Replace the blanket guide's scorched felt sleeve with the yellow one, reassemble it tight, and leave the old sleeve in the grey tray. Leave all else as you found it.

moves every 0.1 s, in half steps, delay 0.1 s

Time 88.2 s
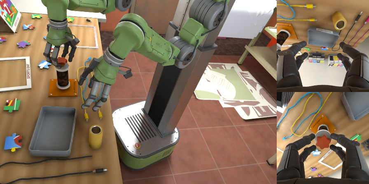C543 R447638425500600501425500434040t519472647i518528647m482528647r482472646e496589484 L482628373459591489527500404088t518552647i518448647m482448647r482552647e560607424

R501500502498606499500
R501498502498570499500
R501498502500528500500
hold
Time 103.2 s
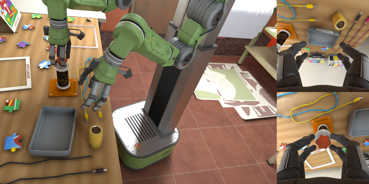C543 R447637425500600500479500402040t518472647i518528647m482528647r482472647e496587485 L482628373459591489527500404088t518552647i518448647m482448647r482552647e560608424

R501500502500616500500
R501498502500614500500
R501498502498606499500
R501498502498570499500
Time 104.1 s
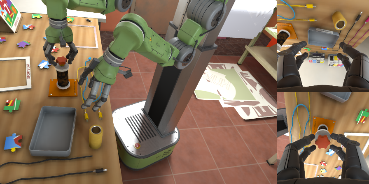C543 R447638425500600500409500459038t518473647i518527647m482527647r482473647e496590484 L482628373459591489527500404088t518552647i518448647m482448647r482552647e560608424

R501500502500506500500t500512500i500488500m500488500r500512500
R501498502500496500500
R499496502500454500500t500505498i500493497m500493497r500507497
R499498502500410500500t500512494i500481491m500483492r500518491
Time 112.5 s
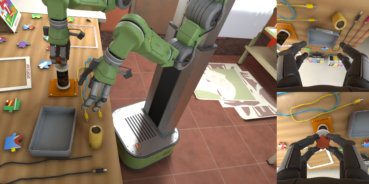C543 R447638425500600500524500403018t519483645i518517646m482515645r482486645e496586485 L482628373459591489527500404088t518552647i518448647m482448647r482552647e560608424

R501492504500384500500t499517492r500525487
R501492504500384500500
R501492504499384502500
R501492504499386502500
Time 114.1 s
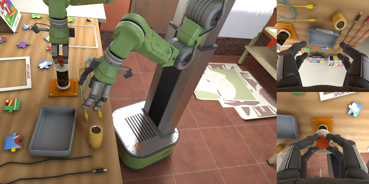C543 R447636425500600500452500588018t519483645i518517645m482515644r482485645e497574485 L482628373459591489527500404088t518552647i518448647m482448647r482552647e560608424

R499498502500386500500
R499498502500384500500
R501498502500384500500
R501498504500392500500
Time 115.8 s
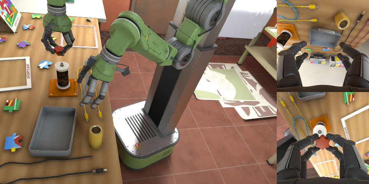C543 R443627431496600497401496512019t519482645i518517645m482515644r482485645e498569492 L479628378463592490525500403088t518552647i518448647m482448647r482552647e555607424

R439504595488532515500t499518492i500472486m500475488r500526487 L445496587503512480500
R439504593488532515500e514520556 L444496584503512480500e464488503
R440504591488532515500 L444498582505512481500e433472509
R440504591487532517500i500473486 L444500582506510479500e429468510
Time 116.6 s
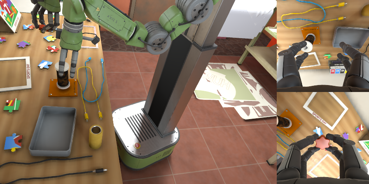C543 R416629468470594485418483555018t519482645i518516645m482514644r482485645e504578513 L456629412491600498511499401088t518552647i518448647m482448647r482552647e530595430

R481500530496512507500t499514494i500479490m500482492r500520491 L457512565503500488500e449466521
Rt499512495i500482492m500485493r500517492 L470510548502500492500e460472516
L487504525501500496500e477484508
Le491494502
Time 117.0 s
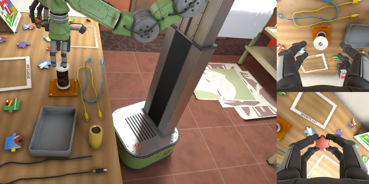C543 R412629474466593485423482562019t519482645i518516645m482515644r482484645e505580514 L447632425500600500510500401088t518552647i518448647m482448647r482552647e522590434

L504498499
hold
hold
hold
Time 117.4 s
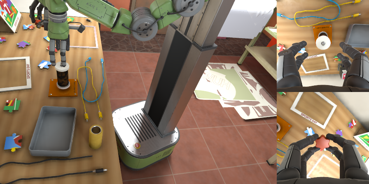C543 R412629474465593485423481561019t519482645i518516645m482515644r482484645e505580514 L447632426500600500510500401088t518552647i518448647m482448647r482552647e522590434

R502498499
L503498497
hold
hold
hold
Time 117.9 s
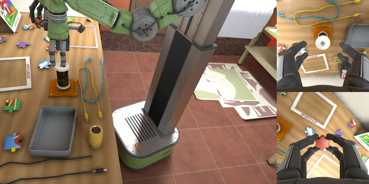C543 R412629474465593485423481561019t519482645i518516645m482515644r482484645e505580514 L447632425500600500510500401088t518552647i518448647m482448647r482552647e522590433

L504518501t500495500i500501500m500501500r500498500
L504536501t500489500i500507500m500507500r500492500
L506546502t500487500i500511500m500511500r500489500
L504542499i500511500m500511500r500488500
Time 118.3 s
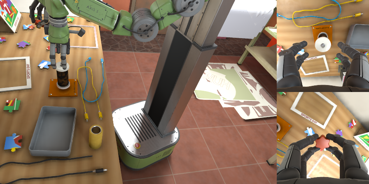C543 R412629474465593485423481561019t519482645i518516645m482515644r482484645e505580514 L447638425500600500510500401072t518542647i518454647m482454647r482545647e523591434

L504540499i500511500m500511500r500488500
L502532499t500497500i500512500m500512500r500488500
L502518499t500492500i500512500m500512500r500488500
R504498499 Lt500488500i500513500m500513500r500488500
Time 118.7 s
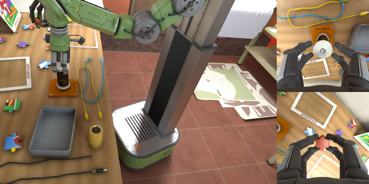C543 R412629474465593485423481561019t519482645i518516645m482515644r482484645e505580514 L447646425500600500510500401048t518533647i518469647m482469647r482529647e524592434

Lt500488500i500512500m500512500r500489500
L504498501t500495500i500502499m500502499r500498499
Lt500495498i500511496m500511496r500489496
Lt500489496i500521492m500521492r500479492
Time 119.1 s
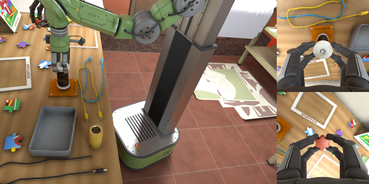C543 R413629474465593485423481561019t519482645i518516645m482515644r482484645e505580514 L447646425500600500510500401041t518529647i518472647m482472647r482527647e524592434

Lt500484494i500527490m500527490r500473490
L502496499r500474491
L504488499
L504476499
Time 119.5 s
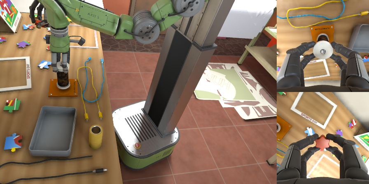C543 R413629474465593485423481561019t519482645i518516645m482515644r482484645e505580514 L447645425500600500510500401038t519527646i518473646m482473646r482526646e524592434

L504460499
L502448499
L502440501
L505440497
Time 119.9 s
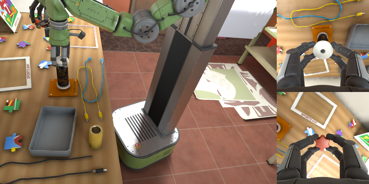C543 R413629474465593485423481561019t519482645i518516645m482515644r482484645e505580514 L447636425499600500510500401038t519528646i518473646m482474646r482526646e523591434

L518450478500494500500
L533464455501486498500
L548484432501480498500
L556496418500478500500
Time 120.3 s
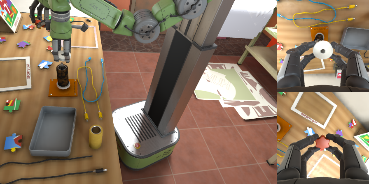C543 R413629474466593485423481561019t519482645i518516645m482515644r482484645e505580514 L453628417500600500519500402038t519528646i518473646m482474646r482526646e525591430

L562504411500476500500
L564504412501476498500
L563504414501476498500
L561504415500476500500
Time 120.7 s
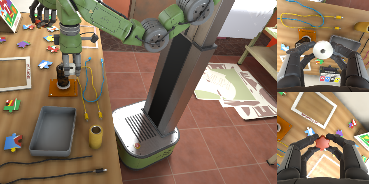C543 R413629474465593485423481561019t519482645i518516645m482515644r482484645e505580514 L467629396500600500537500407038t519528646i518473646m482474646r482526646e533595423

L561504415500474500500
L561504413500474500500
L561504413498476499500
L559504412498476499500
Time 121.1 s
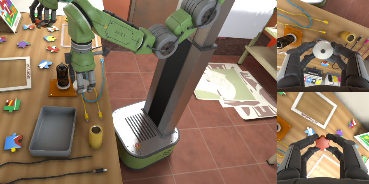C543 R413629474465593485423481561019t519482645i518516645m482515644r482484645e505580514 L477630380499600500552501414038t519528646i518473646m482474646r482526646e540596417

L561504413499476498500
L560508417500476500500
L554526425500478500500
L544546439498482499500
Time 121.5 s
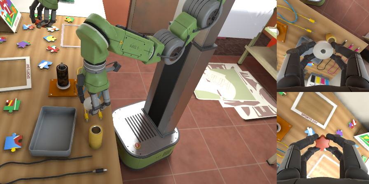C543 R413629473465593485423481561019t519482645i518516645m482515644r482484645e505580514 L489634363499600501565501424038t519528646i518473646m482474646r482526646e545597410

L526556466498490499500
L509554488
L501536502
hold
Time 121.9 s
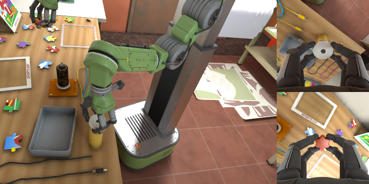C543 R413629473465593485423481561019t519482645i518516645m482515644r482484645e505580514 L492644358500600501569501427038t519528646i518473646m482474646r482526646e547599409

hold
Li501525492m501524492r501475491
hold
hold
hold
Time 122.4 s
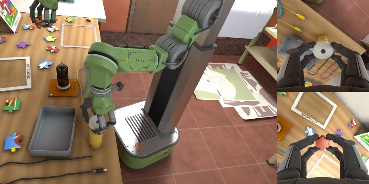C543 R413629473465593485423481561019t519482645i518516645m482515644r482484645e505580514 L492644358500600500569500427038t519528646i518473646m482473646r482526646e547599410

L501498504
hold
hold
hold
L500516500
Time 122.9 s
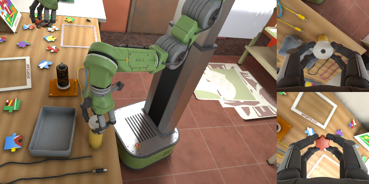C543 R413629473465593485423481561019t519482645i518516645m482515644r482484645e505580514 L492644359500600500569500427038t519528646i518473646m482473646r482526646e547600410

L500532500
L502534501
L500524500
L501520502
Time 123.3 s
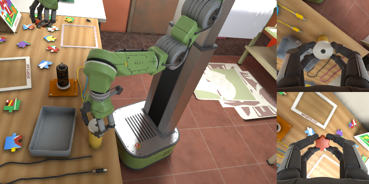C543 R413629473465593485423481561019t519482645i518516645m482515644r482484645e505580514 L492651358500600500569500427038t519528646i518474646m482473646r482526646e548600410

L501518502
L503512503
hold
hold
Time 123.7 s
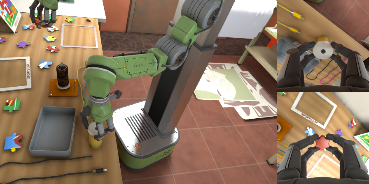C543 R413629474465593485423481561019t519482645i518516645m482515644r482484645e505580514 L492653358500600500569500427038t519527646i518473646m482473646r482526646e548601411

hold
Lt499486496i501522493m501522493r501477492
L502498501t500494499i500510498m500510498r500489498
Lt500501500i500500501m500500501r500500501
L502496501t500501500i500499500m500499500r500501500
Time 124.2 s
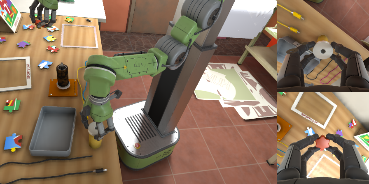C543 R413629473465593485423481561019t519482645i518516645m482515644r482484645e505580514 L492653358500600500569500427040t519528646i518472647m482472647r482527647e548601411

L502486501t500501499i500499499m500499499r500501499
L502472501t500502500i500499499m500499499r500502499
L502460501t500504500i500497500m500497500r500503500
L499452504t500510501i500489500m500489500r500511500
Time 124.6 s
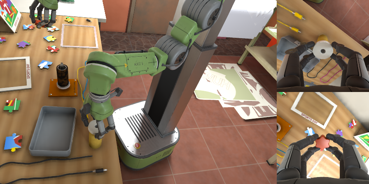C543 R413629473465593485423481561019t519482645i518516645m482515644r482484645e505580514 L492649358500600500569500427045t519531646i518470646m482470646r482530646e548600410

L494432513500502500500t500514500i500485500m500485500r500515500
L484420527499504502500t500515500i500484500m500483500r500517500
L469440554495514509500i500489500m500489500
L451468580494524515500
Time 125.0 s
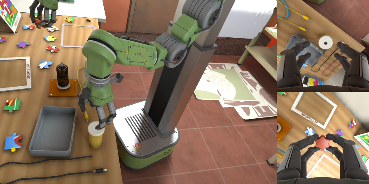C543 R413629473465593485423481561019t519482645i518516645m482515644r482484645e505580514 L488635364496600498565501424078t519548646i518453647m482453647r482547647e546599412

L445490595494528515500
L441496596493526517500
L440500598493526517500
L440500598493526517500
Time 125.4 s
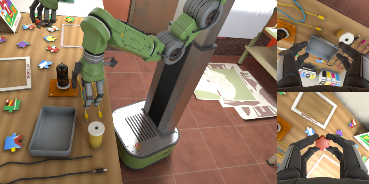C543 R413629474465593485423481561019t519482645i518516645m482515644r482484645e505580514 L475634383484599495549503413082t519549646i518451647m482452647r482549646e547602422

L443500594493526517500
L443500594493526517500
L443498594493526517500
L443498594493526517500
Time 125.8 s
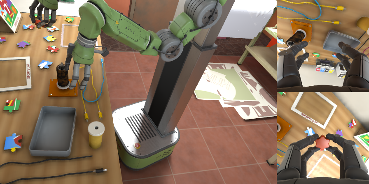C543 R413629474465593485423481561019t519482645i518516645m482515644r482484645e505580514 L463634403472596493532503405082t519549646i518451647m482451647r482549646e547604429

L443500594493526519500
L444498591493526517500
L452498576496522515500
L466498557497516512500
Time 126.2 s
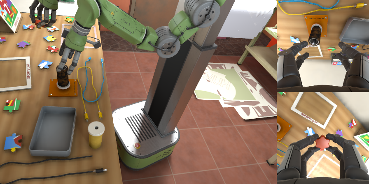C543 R413629474465593485423481561019t519482645i518516645m482515644r482484645e505580514 L449634423460591495513500401082t519549646i518451647m482451647r482549646e546604435

L483500531
hold
hold
hold
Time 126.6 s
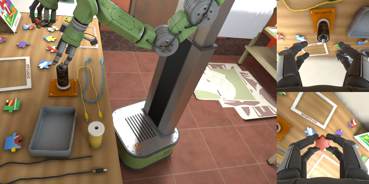C543 R413629474465593485423481561019t519482645i518516645m482515644r482484645e505580514 L448634426458591495511500401082t519549646i518451647m482451647r482549646e546604436

hold
hold
L502498499
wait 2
L504500499
hold
